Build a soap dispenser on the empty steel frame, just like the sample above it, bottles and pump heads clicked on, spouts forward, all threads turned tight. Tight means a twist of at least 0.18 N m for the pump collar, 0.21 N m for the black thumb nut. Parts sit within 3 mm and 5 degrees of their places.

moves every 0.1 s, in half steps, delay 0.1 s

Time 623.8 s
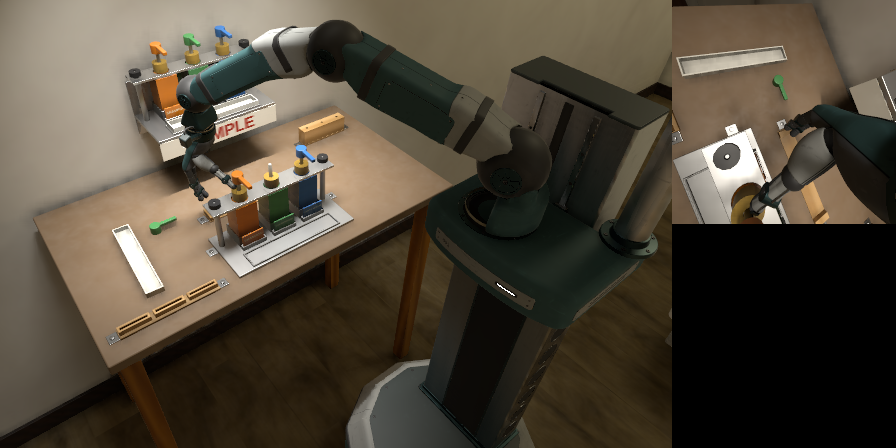C543 R434691484551583475426556537096t515484622i521606624m504606625e502593454

R503524498501500502500t500508503
Rt501511504
R508510497t501515506
R508500497t501517506
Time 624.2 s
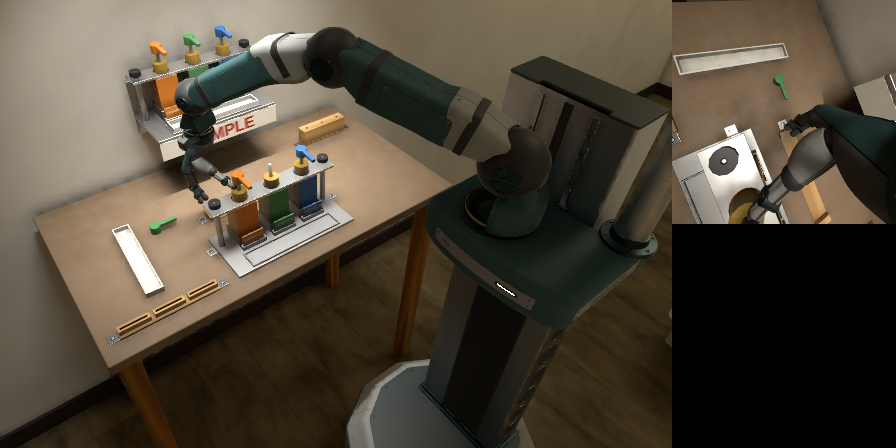C543 R433693484552582474427558536096t515478619i521606624m504606625e501596454

R505492497t501518506
R503486498t501517506
R498482501t501515504
R489480505t501512503
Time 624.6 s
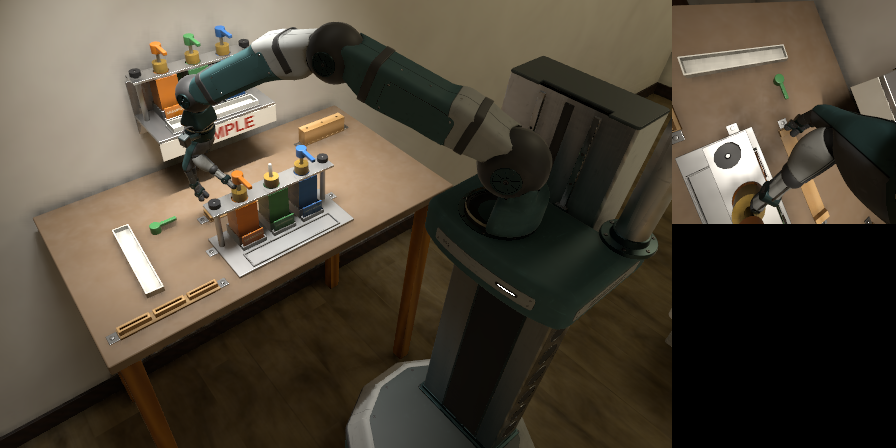C543 R434690483551582474427557537096t515488623i521606624m504606625e502593454

R484480508
R485484507t500497499
R492490505t499491498
R497496502t499490498
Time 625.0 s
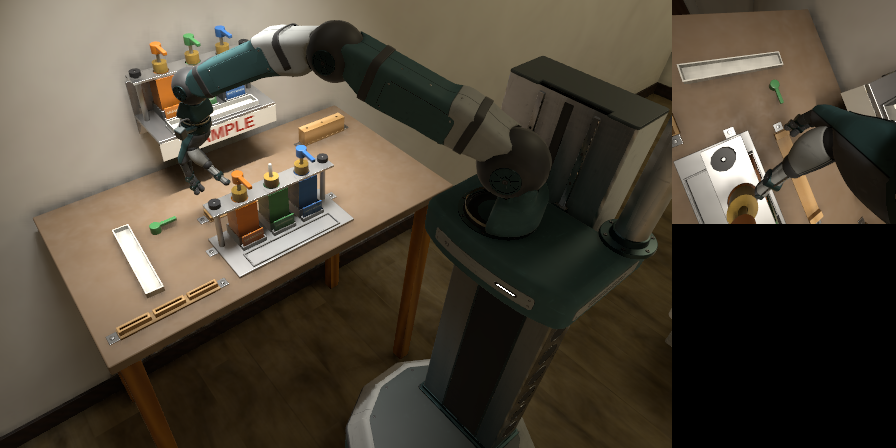C543 R432686485550583475426556537093t516498626i521606624m504606625e502593454

hold
Rt500496499
hold
hold
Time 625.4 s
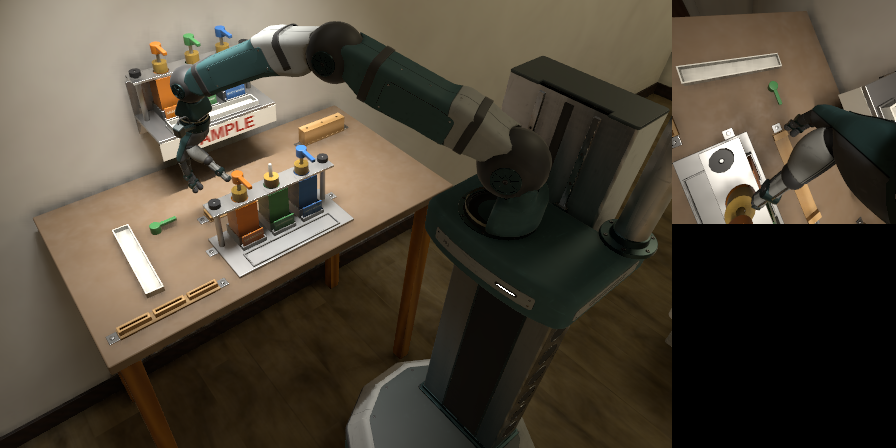C543 R431686485550583475426556537096t515488623i521606624m504606625e502593454

hold
R487492499503500505500t500512502i500484502m500489500
R472488497506502513500t500513502
R454510494508502521500t500513501i500486501m500489500
R439538494511504529500t500508500i500491500m500488500
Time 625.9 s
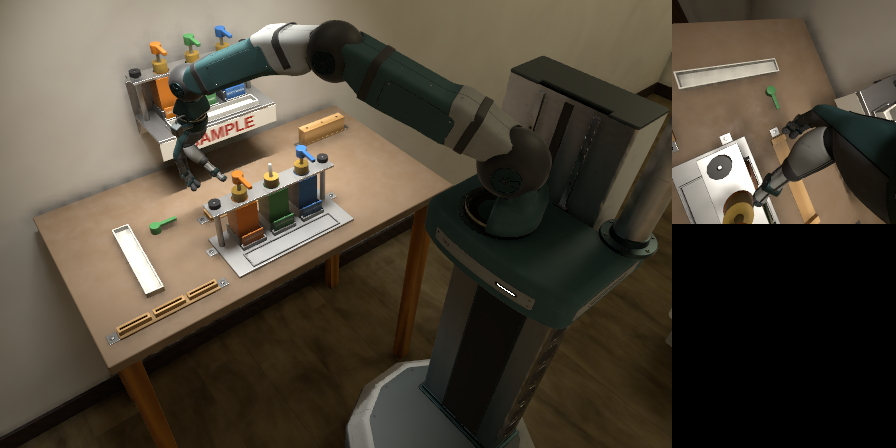C543 R428685485546585476424552538085t515495624i521593626m504598626e502592453

R432552491513504532500i500491500m500488500
R431554489512504533500i500491499m500488499
R432554486512504533500t500501498i500497500m500495500
R431554485510504534500t500508499i500497500m500495500
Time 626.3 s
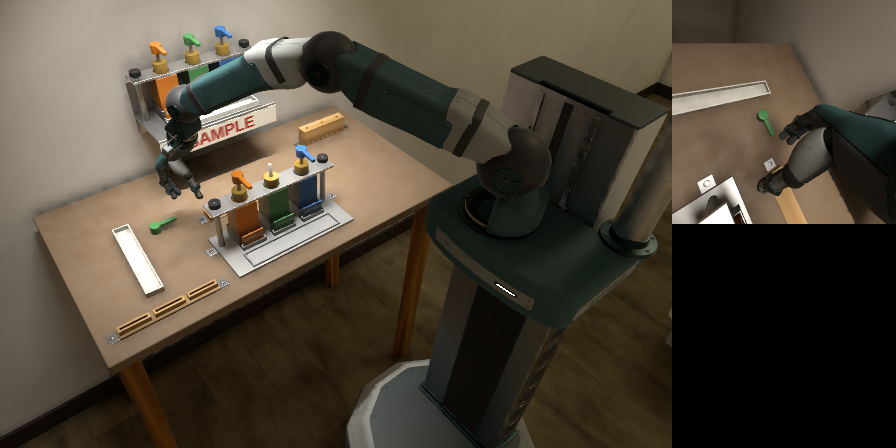C543 R414694483526595483416531544064t515504625i521582626m504584625e499597451

R434552485510502534500t500510500
R439550487508502531500t500501500i500496500m500498500
R454540487506502525500t500505500i500494499m500497499
R469530492505502518500t500501500i500499500m500499500
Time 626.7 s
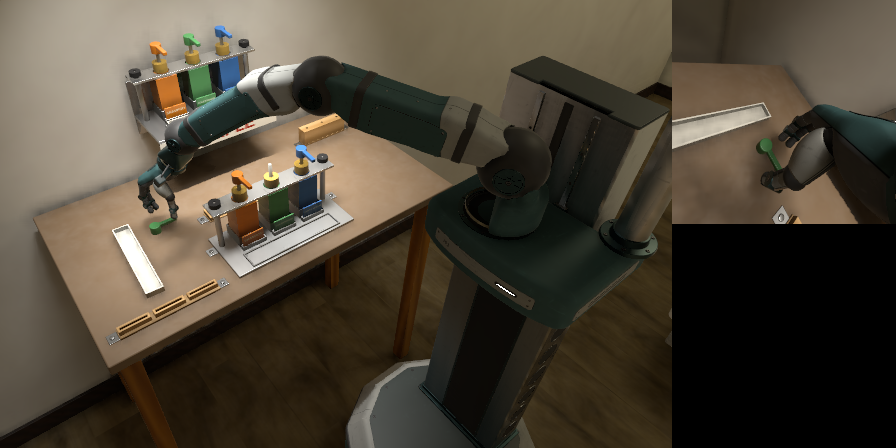C543 R399705481504599489412509547053t515511625i521579626m504579625e495607449

R482522495502500511500t500508500i500497500m500498500
R491516496t500502500i500503500m500501501
R499510498m500501500
R500504500
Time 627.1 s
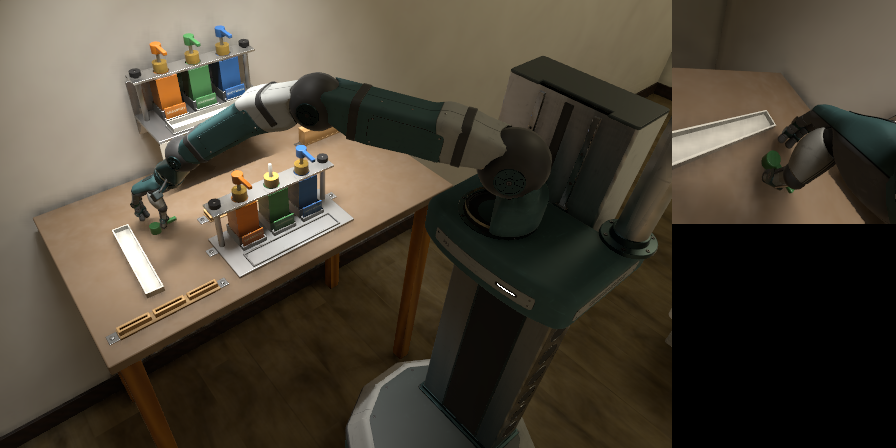C543 R394711480496599491412501547046t515516625i521576626m504578625e494613448

hold
hold
hold
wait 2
R500514500t500505500i500495500m500495500
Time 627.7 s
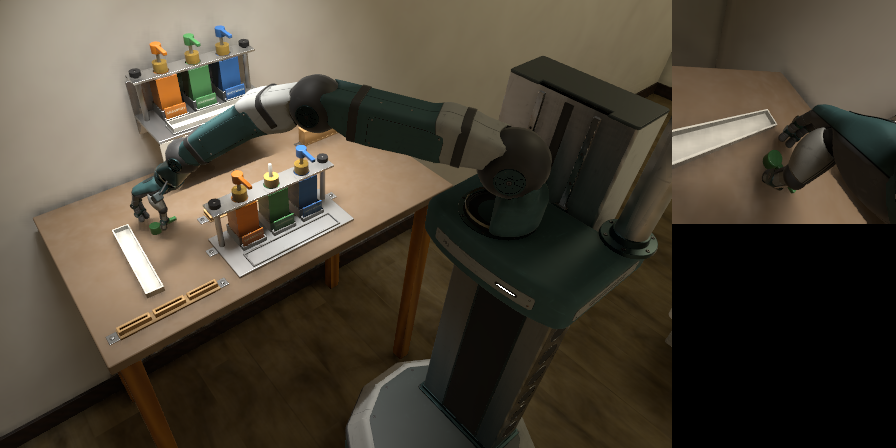C543 R394711480496599491412500547049t515515625i521579625m504579625e494613448

R497526499
R499526498t500505500i500495500m500495500
R500516500t500505500i500495500m500495500
Rt500504500i500495500m500495500
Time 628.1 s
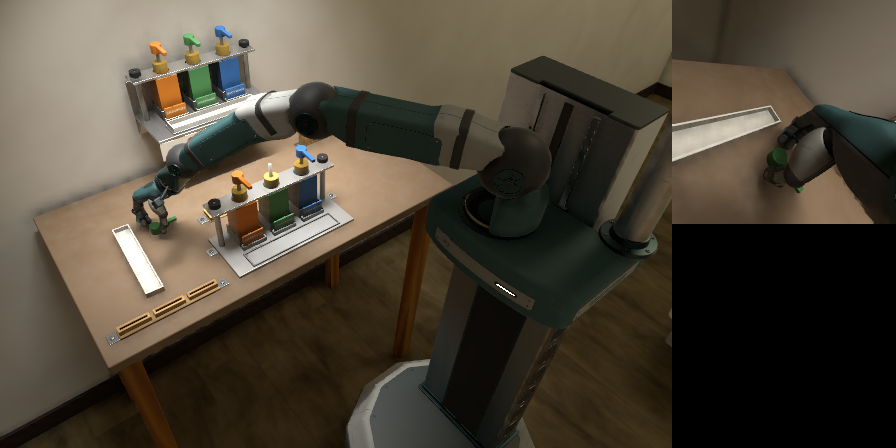C543 R393715480496599491412501547040t515519625i521574625m504574625e494617448

R500502500t500505500i500495500m500495500
Rt500505500i500495500m500495500
Rt500505500i500495500m500495500
Rt500505500i500495500m500495500
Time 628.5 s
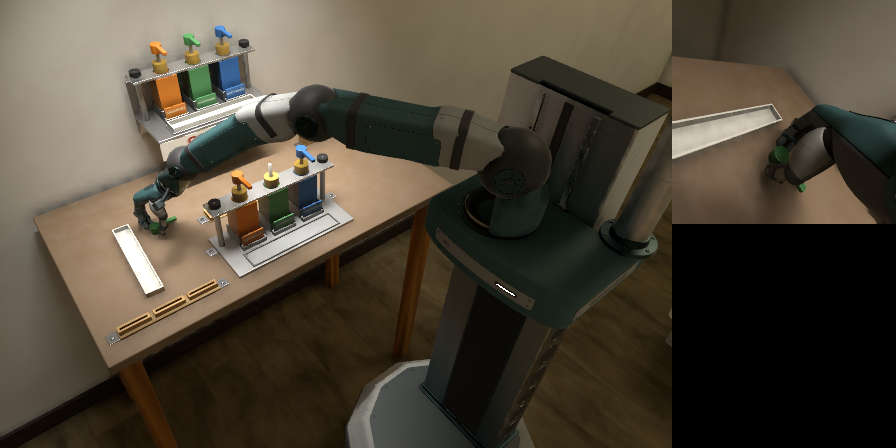C543 R393716480496599491412501547028t516524625i521568625m504568625e494618448

Rt500505500i500495500m500495500
Rt499505500i500495500m500495500
Rt500502499i500499500m500499500
Rt500507498i500497499m500499499
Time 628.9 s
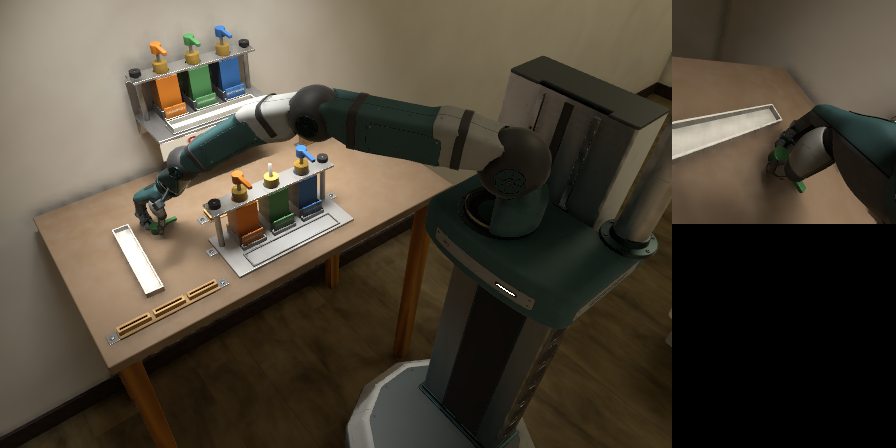C543 R393716480496599491412500547020t516528625i521563626m504563626e494618448

Rt501511497i500495498m500498498
Rt501512497i500494498m500497498
Ri500493498m500495498
R500494500t500508498i500495499m501496499
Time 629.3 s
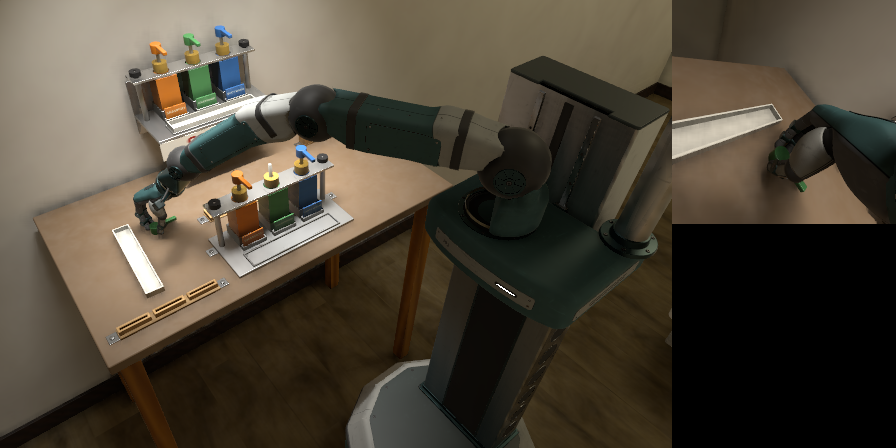C543 R393716480496599491412500547019t516529624i521563625m504564625e494618448

R500468500
R500438500
R503412501i499495498m500496499
R508402502500502500500
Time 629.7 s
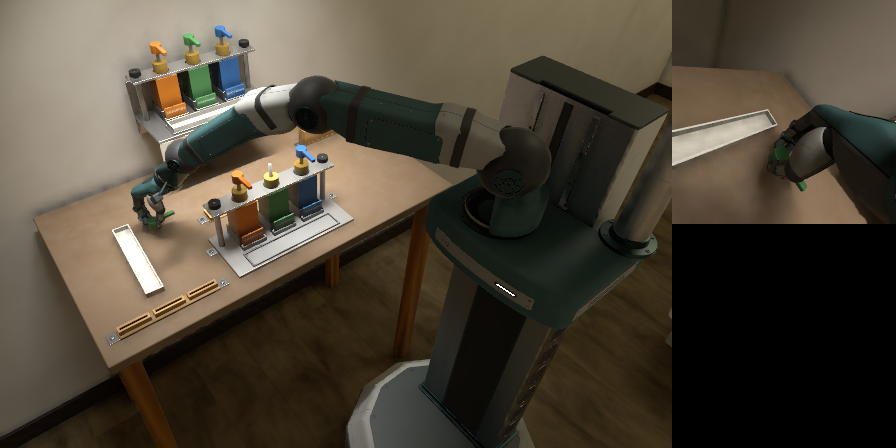C543 R393709480495599491412500547019t515529624i522563626m504564625e494612448

R521400508t501509498
R539408513500504500500t501510498i500494499
R561424518500506500500t501511497i500494498m500496498
R579442523499508498500i500493498
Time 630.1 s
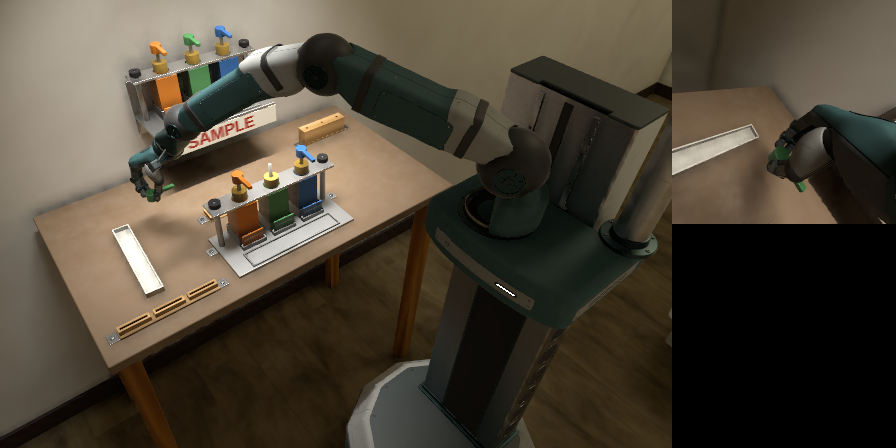C543 R398689481494599491413499549019t516529625i521563625m504563626e499593447

R592458524499510498500m500495498
R598470523499510498500
R601474521499510498500
R603476520499510498500
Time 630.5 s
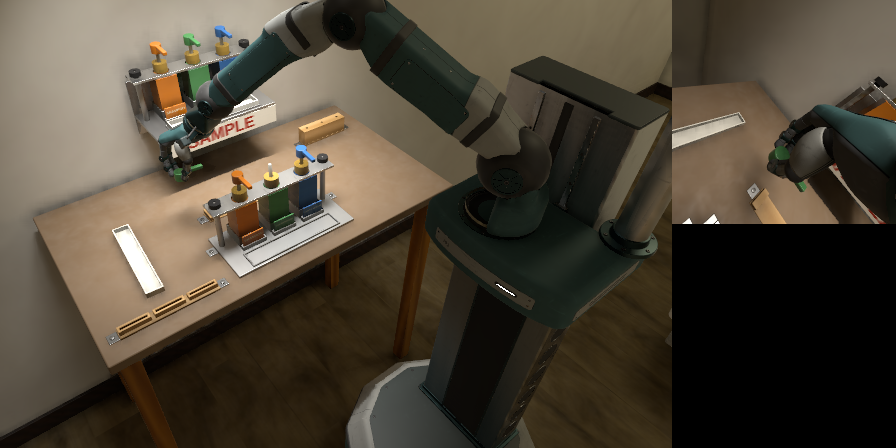C543 R416679486493599491416499555018t516529624i522562625m504563625e510574448

R602476515499510498500
R601476514499510498500
R602474511499510498500
R604474507499510498500
